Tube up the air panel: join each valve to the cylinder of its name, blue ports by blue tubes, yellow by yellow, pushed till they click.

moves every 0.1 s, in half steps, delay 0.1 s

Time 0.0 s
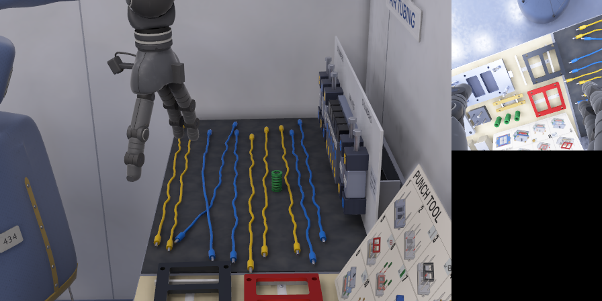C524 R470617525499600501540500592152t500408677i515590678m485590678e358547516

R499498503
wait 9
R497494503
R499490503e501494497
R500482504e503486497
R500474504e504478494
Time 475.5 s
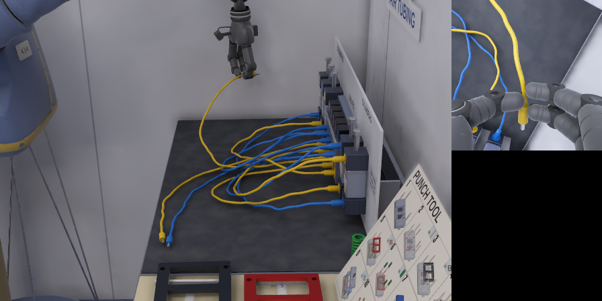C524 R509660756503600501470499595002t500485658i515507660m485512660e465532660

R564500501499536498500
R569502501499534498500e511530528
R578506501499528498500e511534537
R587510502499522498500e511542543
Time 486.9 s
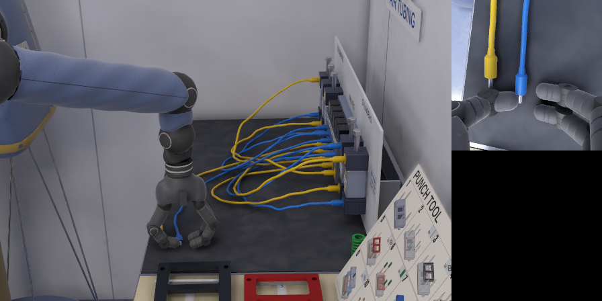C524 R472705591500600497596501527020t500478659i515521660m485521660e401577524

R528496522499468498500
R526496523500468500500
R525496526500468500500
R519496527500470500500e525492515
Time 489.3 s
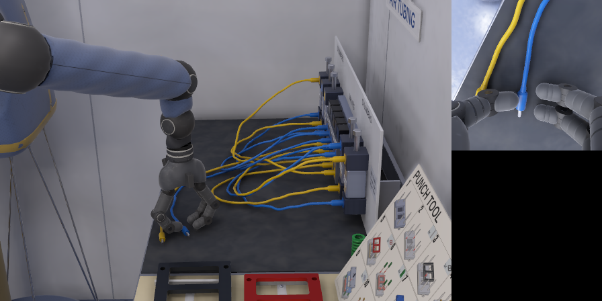C524 R470703607502600497588500548020t500478659i515521660m485521660e411574529

R491506518
R494504507
hold
R498500501
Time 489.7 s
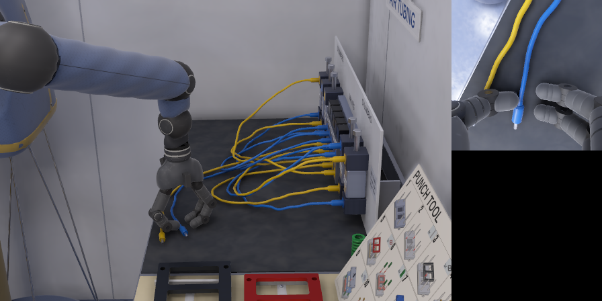C524 R469705610502600497588500548020t500478659i515521660m485521660e413575530

hold
hold
hold
hold
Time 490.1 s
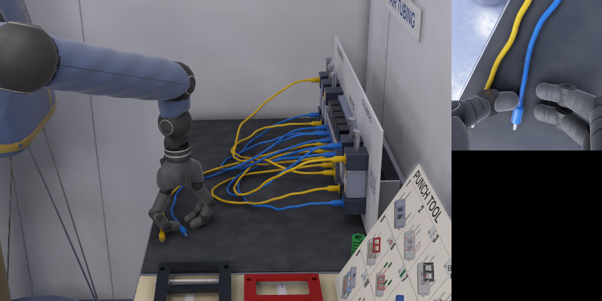C524 R469705610501600497588500548020t500478659i515521660m485521660e413575530

hold
R498498501499504498500
R498498501499508498500
R496498502500506500500
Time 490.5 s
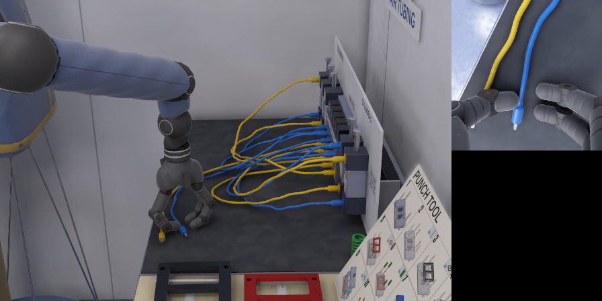C524 R469705610502600497589500545020t500478659i515521660m485521660e413575530

hold
hold
hold
R499500503t500504500i500496501m500496500
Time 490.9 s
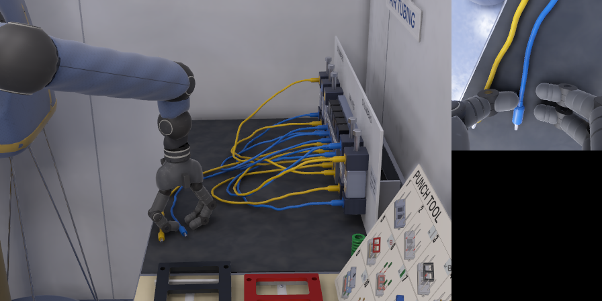C524 R468705610501600497590500545020t500478659i515521660m485521660e413575530

R498500501t500505500m500495500
R496502502500502500500i500496500m500495500
Rt500504500i500495500m500495500
Rm500495500
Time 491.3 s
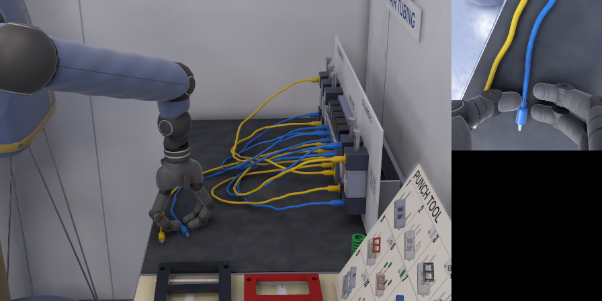C524 R468705610501600497590500544011t500483658i515517659m485516660e413575530

R498500501t500503500i500496501m500495500
R499498503t500503500i500496501m500495500
R499496503t500504500i500496501m500501500
R498490501t500504500i500496501m500501500e495494498
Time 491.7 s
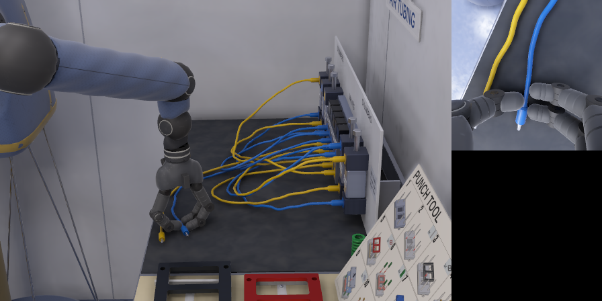C524 R468705610501600497590500544004t500485659i515512660m485512661e413575530

R498484501t500505500i500495500e496492500
R497474503t500502499i500494499e492490497
R499464503t500500499i500493499
R498458501t500502498i500498498
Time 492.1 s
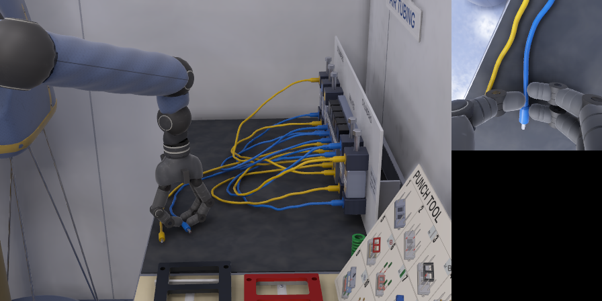C524 R468701610502600497590500544003t500486660i515509661m485514661e412573530

R498460501t500505497i500498497m500497498
R497474503t500506497i500497497m500496498
Rt500506497
Rt500506497m500496498
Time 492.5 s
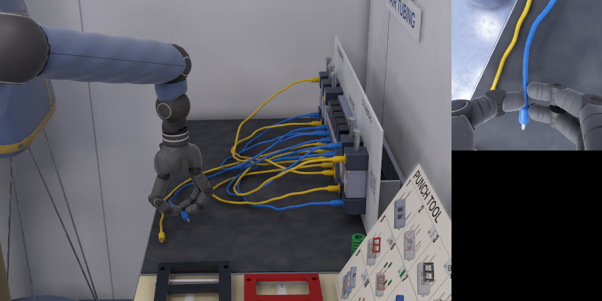C524 R468695610502600497590500544002t500487659i515509661m485513660e410571530

Ri500495497m500496498
R499494503t500506496
R507482510
R514468520
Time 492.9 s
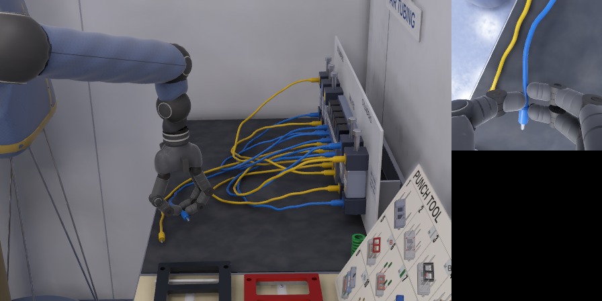C524 R469694611501600497590500544001t500488659i515509660m485513660e411570530

R523454536e526470523
R532446551500498500500e537462533
R538444568500494500500e550460545
R541446580500490500500
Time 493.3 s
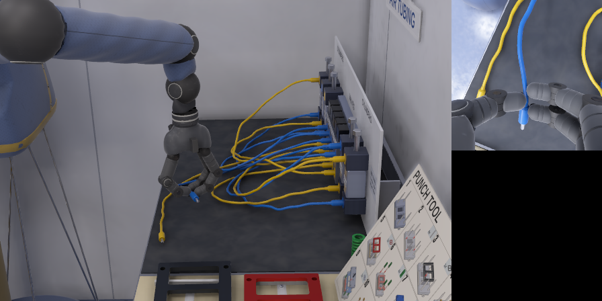C524 R476684621501600497589500546001t500488659i515509660m485513660e419562538

R546448589500482500500
R544454594500474500500e564466567
R542462595500470500500e561466571
R540466596500468500500e560472572
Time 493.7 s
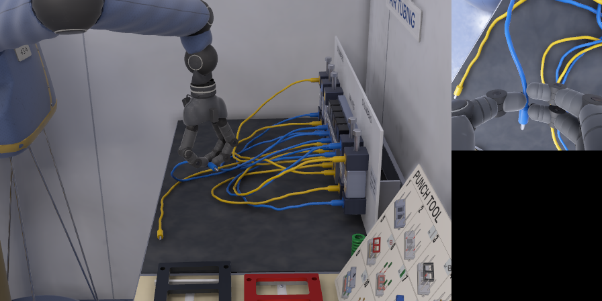C524 R485675638502600497581500558001t500488659i515509660m485513660e431555549

R541470598500468500500e558478572
R544472599501466497500e555480576
R541476598501464497500e551484578
R541476598500462500500e549484581
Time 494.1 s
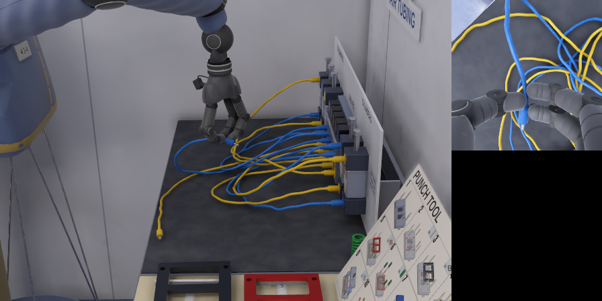C524 R496669661503600497561500579000t500488659i515509660m485513660e447547572

R544478599500462500500e546486580
R544480599502464499500e543488584
R544484599502464499500e541492584
R544486599501464497500e539492588
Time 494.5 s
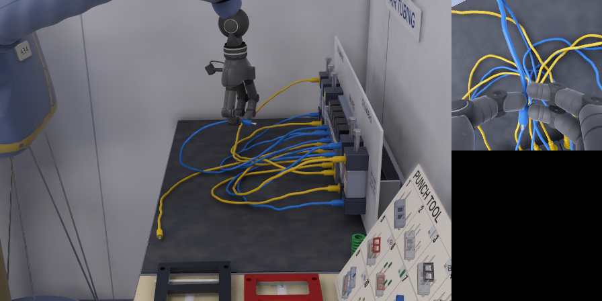C524 R506665683503600499536500593000t500488659i515509660m485513660e457544592

R545486598499466498500e535494590
R547486597499468498500e534498592
R550490598501470497500t500505497e530500594
R549492596502472499500e526500594
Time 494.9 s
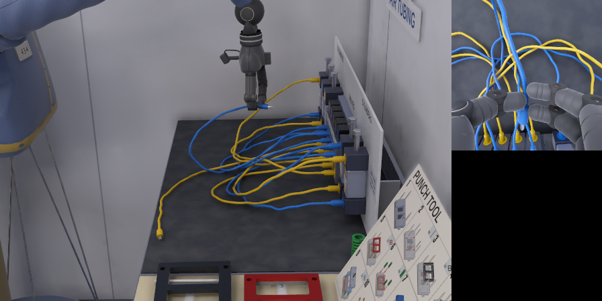C524 R516663701503600499515501599000t500488659i515509660m485513660e463542608

R552494593502478499500
R556494593501484497500
R560496591
R564498585499498498500
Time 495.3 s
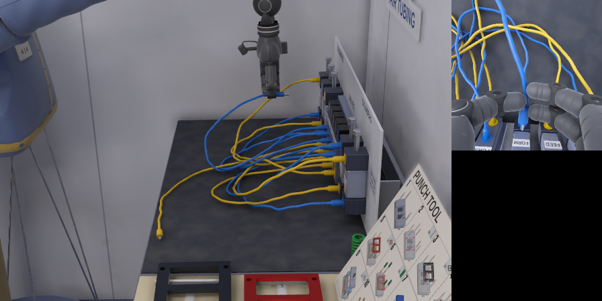C524 R530662724503600500499500600000t500488659i515509660m485513660e470544635

R561500569e513522595
R556504554e508520580
R549502535
R541502521
